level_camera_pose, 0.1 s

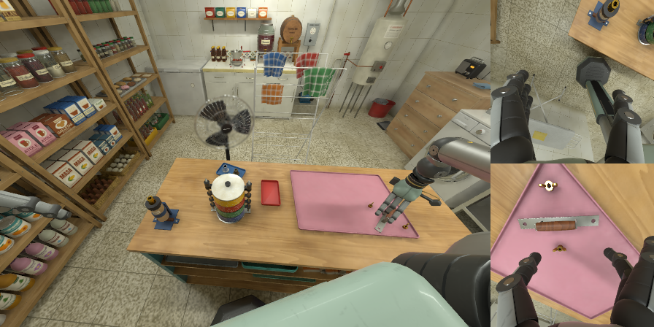R 637 637 382, 0 100 -1, -74 -1 -68, 101, tips 0 -60 145, 23 103 129, 0 58 147, -23 103 129. L -450 309 142, 0 100 0, 96 0 28, 126, tips 0 76 145, 23 -74 147, 0 -74 147, -23 -74 147. Base. Head -16 45. Camera 756, 0 71 71, 100 0 0
R659659345500600499426499432101t500500500i500500500m500500500r500500500 L388577285500600500596500528126t500500500i500500500m500500500r500500500 B500500500 E500500

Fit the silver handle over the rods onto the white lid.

R668662344500600499425499434102r500501500 L387577285
